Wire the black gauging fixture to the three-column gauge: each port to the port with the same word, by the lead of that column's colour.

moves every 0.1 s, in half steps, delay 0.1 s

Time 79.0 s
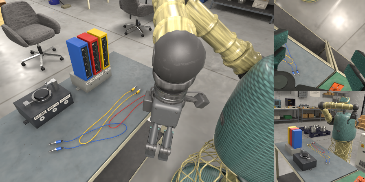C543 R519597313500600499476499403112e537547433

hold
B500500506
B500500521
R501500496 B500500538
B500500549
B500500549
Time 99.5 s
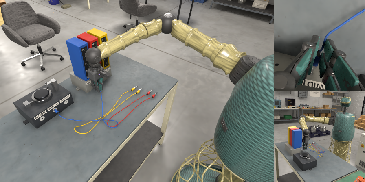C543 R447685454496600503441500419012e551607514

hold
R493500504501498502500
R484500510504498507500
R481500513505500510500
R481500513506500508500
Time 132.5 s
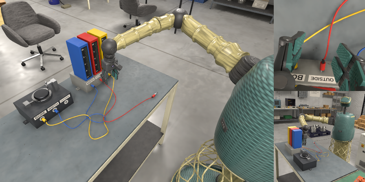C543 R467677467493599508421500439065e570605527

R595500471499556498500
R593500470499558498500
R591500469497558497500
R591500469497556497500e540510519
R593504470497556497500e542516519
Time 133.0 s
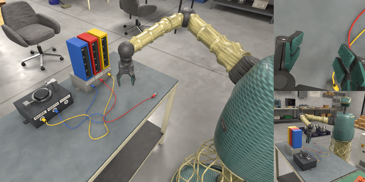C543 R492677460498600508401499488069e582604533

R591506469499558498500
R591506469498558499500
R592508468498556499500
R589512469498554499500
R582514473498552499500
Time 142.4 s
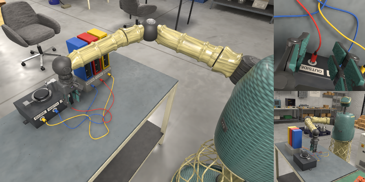C543 R422672412494600504440500420055e523602481

R563448450
R555456458499500498505
R541468469
R524482482
R509492492
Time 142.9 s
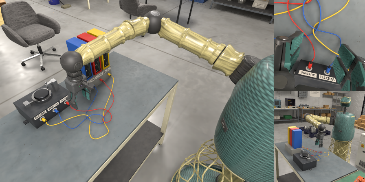C543 R437659401494600504440500420069e526594483

R503500497
hold
R500500500
hold
hold
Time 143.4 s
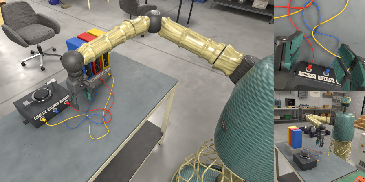C543 R439658400495600504440500420069e526593483

hold
hold
hold
hold
hold
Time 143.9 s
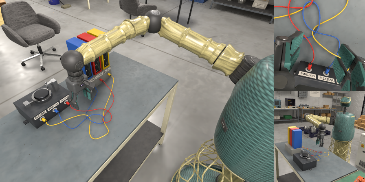C543 R439658400495600504440500420069e526593483

hold
hold
hold
hold
hold
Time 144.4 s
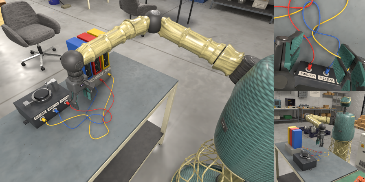C543 R439658400495600504440500420069e526593483

done
